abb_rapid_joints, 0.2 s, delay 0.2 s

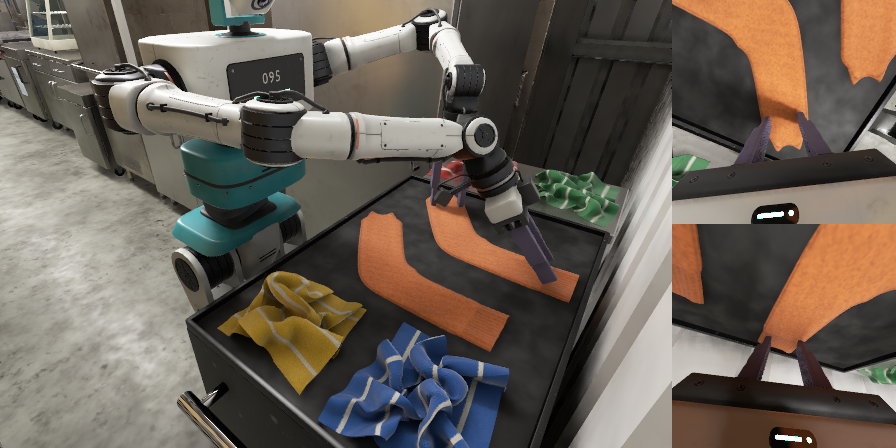R joints 90 -5 -98 48 -112 55 -134, 705 78 988, 59 18 -79, -29 96 0, 47. L joints 112 46 -117 104 -78 72 -5, 468 220 976, 4 -5 -100, -84 -54 -1, 49. Torso joints 401. Base. Camera 732 -537 1382, -52 67 -53, 79 62 0
T_ROB_R: MoveAbsJ [89.6,-5.0,-97.6,48.1,-111.5,54.9,-134.5], vmax, fine, tool0;
T_ROB_R: g_MoveTo 47.0;
T_ROB_L: MoveAbsJ [112.0,46.5,-117.1,104.0,-77.7,72.4,-4.8], vmax, fine, tool0;
T_ROB_L: g_MoveTo 49.5;
Set_torso [400.6];
Set_base [0.0,0.0,0.0];

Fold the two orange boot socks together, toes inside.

T_ROB_R: MoveAbsJ [89.6,-5.2,-97.5,47.7,-111.4,54.8,-134.8], vmax, fine, tool0;
T_ROB_L: MoveAbsJ [111.4,46.3,-117.2,103.8,-78.0,71.9,-4.8], vmax, fine, tool0;
T_ROB_L: g_MoveTo 47.5;
Set_base [0.0,-0.1,0.0];
